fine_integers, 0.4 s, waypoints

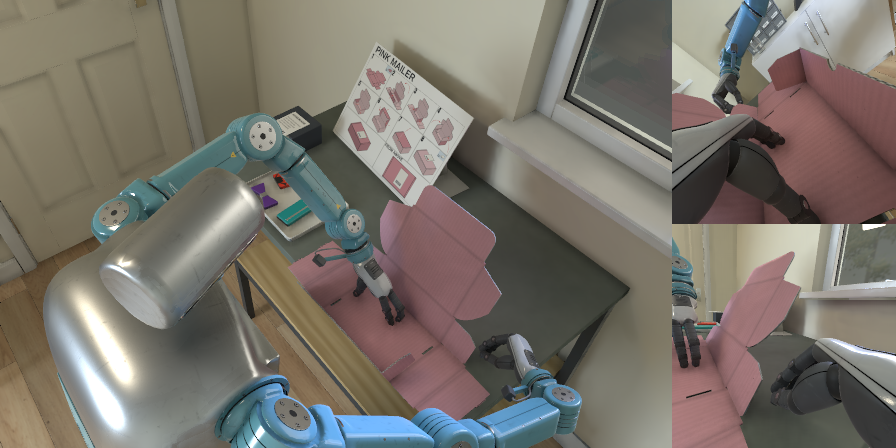R 597 -219 32, -19 67 -72, 78 55 30, 0, tips 15 43 124, 21 53 125, 4 50 125. L 492 30 14, 1 -2 -100, -16 99 -2, 96, tips 15 10 123, 21 -103 125, 3 -110 124. Base. Camera -59 -551 1173, 41 54 -74, 79 -61 0
59749,-21927,3199,-10426,-23182,-7851,0,1496,4331,12406,2148,5330,12514,373,4958,12535,49242,2958,1393,-2568,31176,-287,9600,1499,965,12344,2106,-10262,12528,307,-10964,12358,0,0,0

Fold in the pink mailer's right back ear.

57901,-19640,3060,-10458,-23088,-7648,20,1504,4626,12257,2114,5047,12411,381,4894,12511,48983,3297,227,-2513,31280,-161,9600,1491,915,12465,2112,-10322,12520,405,-10350,12529,-2,-7,-2
